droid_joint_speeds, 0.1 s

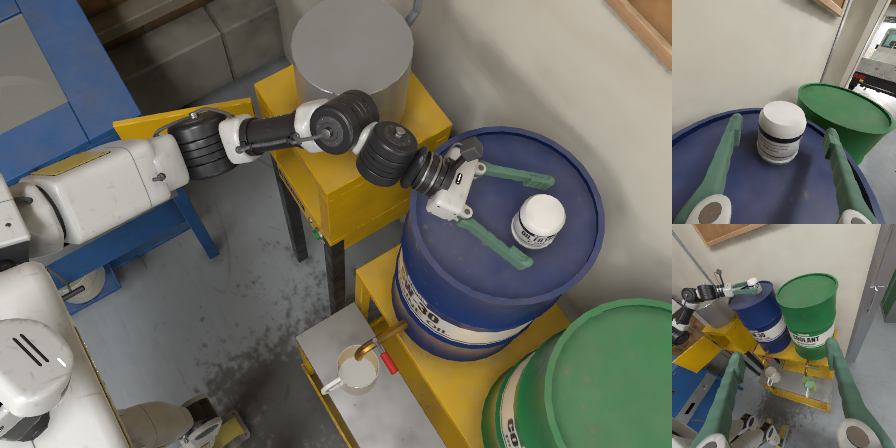R joints 116 124 -43 138 -64 42 -63, 278 -465 1459, 76 41 -50, 40 -91 -14, 124. L joints 78 11 -41 80 -45 -23 -118, 747 -69 1338, 60 -75 -28, -78 -63 0, 124. Torso joints 569. Camera 310 -242 2281, 18 32 -93, 86 -52 -2

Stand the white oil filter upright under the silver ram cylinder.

[0.00, 0.00, -0.01, -0.01, 0.00, 0.00, -0.01, 0.00, 0.10, -0.13, -0.07, -0.33, 0.11, 0.11, -0.15, 0.00, 0.000]
